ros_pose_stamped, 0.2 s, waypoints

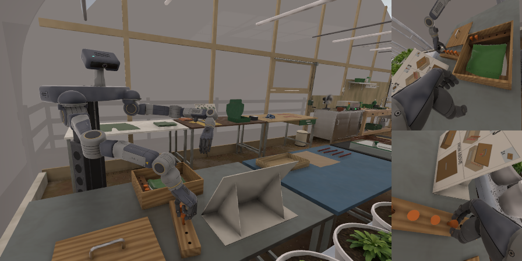R 711 -241 81, -16 -6 -98, 92 35 -18, 16, tips 15 30 124, 24 62 126, 6 59 125, -10 40 65, -22 39 59. L 614 230 199, -1 0 -100, -9 100 0, 58, tips 15 -10 124, 21 -83 125, 4 -84 125, -13 -84 122, -28 -85 109. Base. Camera 1006 -855 589, -37 90 -23, 92 39 3
right_pose: {position: {x: 0.7108, y: -0.2406, z: 0.0814}, orientation: {x: -0.566, y: -0.820, z: 0.072, w: 0.051}}
right_gripper: {position: 0.0156}
right_thumb: {thumb_x: 0.0151, thumb_y: 0.0300, thumb_z: 0.1242}
right_index: {index_x: 0.0238, index_y: 0.0623, index_z: 0.1256}
right_middle: {middle_x: 0.0064, middle_y: 0.0589, middle_z: 0.1255}
right_ring: {ring_x: -0.0096, ring_y: 0.0402, ring_z: 0.0653}
right_little: {little_x: -0.0215, little_y: 0.0392, little_z: 0.0591}
left_pose: {position: {x: 0.6143, y: 0.2298, z: 0.1988}, orientation: {x: 0.046, y: -0.999, z: 0.000, w: 0.004}}
left_gripper: {position: 0.0582}
left_thumb: {thumb_x: 0.0154, thumb_y: -0.0100, thumb_z: 0.1239}
left_index: {index_x: 0.0209, index_y: -0.0828, index_z: 0.1251}
left_middle: {middle_x: 0.0041, middle_y: -0.0836, middle_z: 0.1250}
left_ring: {ring_x: -0.0127, ring_y: -0.0836, ring_z: 0.1217}
left_little: {little_x: -0.0277, little_y: -0.0854, little_z: 0.1092}
base: {forward: 0.0000, left: 0.0000, turn_left: 0.000}

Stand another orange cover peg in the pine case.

right_pose: {position: {x: 0.7109, y: -0.2409, z: 0.0833}, orientation: {x: -0.566, y: -0.820, z: 0.072, w: 0.051}}
right_gripper: {position: 0.0000}
right_thumb: {thumb_x: 0.0156, thumb_y: 0.0411, thumb_z: 0.1211}
right_index: {index_x: 0.0228, index_y: 0.0563, index_z: 0.1236}
right_middle: {middle_x: 0.0056, middle_y: 0.0554, middle_z: 0.1231}
right_ring: {ring_x: -0.0096, ring_y: 0.0402, ring_z: 0.0630}
right_little: {little_x: -0.0205, little_y: 0.0391, little_z: 0.0566}
left_pose: {position: {x: 0.6141, y: 0.2298, z: 0.1991}, orientation: {x: 0.046, y: -0.999, z: 0.000, w: 0.004}}
left_gripper: {position: 0.0589}
left_thumb: {thumb_x: 0.0154, thumb_y: -0.0098, thumb_z: 0.1239}
left_index: {index_x: 0.0209, index_y: -0.0829, index_z: 0.1251}
left_middle: {middle_x: 0.0042, middle_y: -0.0837, middle_z: 0.1250}
left_ring: {ring_x: -0.0129, ring_y: -0.0831, ring_z: 0.1222}
left_little: {little_x: -0.0281, little_y: -0.0851, little_z: 0.1091}
